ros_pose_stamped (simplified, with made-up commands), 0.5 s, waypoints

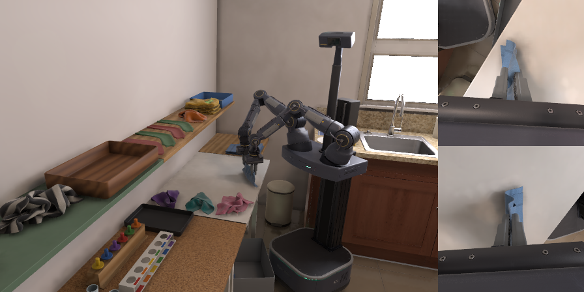R 307 -402 827, -4 1 -100, -96 29 4, 3. L 362 -225 829, -3 1 -100, 96 -29 -3, 9. Base. Camera 1540 1276 1670, -49 -81 -33, -86 52 1
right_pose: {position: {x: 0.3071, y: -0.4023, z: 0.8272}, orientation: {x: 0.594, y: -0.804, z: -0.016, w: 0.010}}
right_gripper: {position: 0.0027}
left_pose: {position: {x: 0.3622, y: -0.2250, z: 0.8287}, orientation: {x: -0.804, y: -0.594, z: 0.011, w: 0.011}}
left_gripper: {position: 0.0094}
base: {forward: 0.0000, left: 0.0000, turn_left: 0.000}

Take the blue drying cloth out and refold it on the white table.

right_pose: {position: {x: 0.3539, y: -0.4162, z: 0.7870}, orientation: {x: 0.591, y: -0.805, z: -0.035, w: 0.025}}
right_gripper: {position: 0.0006}
left_pose: {position: {x: 0.4086, y: -0.2398, z: 0.7877}, orientation: {x: -0.804, y: -0.593, z: 0.025, w: 0.030}}
left_gripper: {position: 0.0050}
